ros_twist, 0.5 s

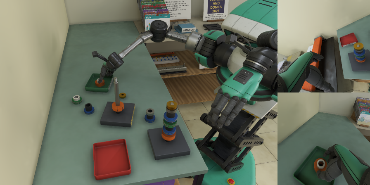R 576 -550 46, 39 -27 -88, -58 -81 -1, 34, tips 15 13 124, 15 80 126, 6 44 74, -10 40 66, -22 39 59. L 530 171 281, 0 0 -100, -100 0 0, 96, tips 15 12 123, 21 -106 124, 4 -106 125, -13 -107 122, -28 -104 102. Base. Camera 1006 396 691, -48 -65 -59, -80 60 -1

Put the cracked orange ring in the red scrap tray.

right_twist: {linear: {x: -0.034, y: 0.089, z: 0.100}, angular: {x: 0.00, y: 0.01, z: 0.16}}
right_gripper: {position: 0.040}
right_thumb: {thumb_x: 0.000, thumb_y: -0.010, thumb_z: 0.000}
right_index: {index_x: 0.000, index_y: 0.011, index_z: 0.000}
right_middle: {middle_x: 0.000, middle_y: 0.000, middle_z: 0.000}
right_ring: {ring_x: 0.000, ring_y: 0.000, ring_z: 0.000}
right_little: {little_x: 0.000, little_y: 0.000, little_z: 0.000}
left_twist: {linear: {x: 0.000, y: 0.000, z: 0.000}, angular: {x: 0.00, y: 0.00, z: 0.00}}
left_gripper: {position: 0.096}
left_thumb: {thumb_x: 0.000, thumb_y: 0.000, thumb_z: 0.000}
left_index: {index_x: 0.000, index_y: 0.000, index_z: 0.000}
left_middle: {middle_x: 0.000, middle_y: 0.000, middle_z: 0.000}
left_ring: {ring_x: 0.000, ring_y: 0.000, ring_z: 0.000}
left_little: {little_x: 0.000, little_y: 0.000, little_z: 0.000}
cmd_vel: {linear: {x: 0.000, y: 0.000}, angular: {z: 0.000}}
